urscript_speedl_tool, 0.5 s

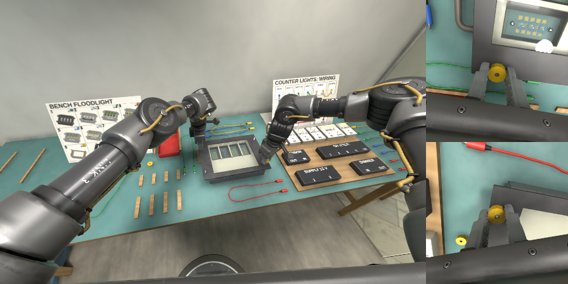R 250 591 426, 0 100 0, -82 0 -58, 24. L -63 591 518, 0 100 0, 12 0 -99, 25. Base. Camera 1529, 0 74 67, 100 0 0

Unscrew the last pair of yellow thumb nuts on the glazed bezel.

speedl(in_tool([0.000, 0.000, 0.000, 0.00, 0.00, -2.24]), a=5) # right
rq_move(213) # right
speedl(in_tool([0.000, 0.001, 0.000, 0.01, 0.01, -2.24]), a=5) # left
rq_move(211) # left
set_base([0.000, 0.000, 0.000])
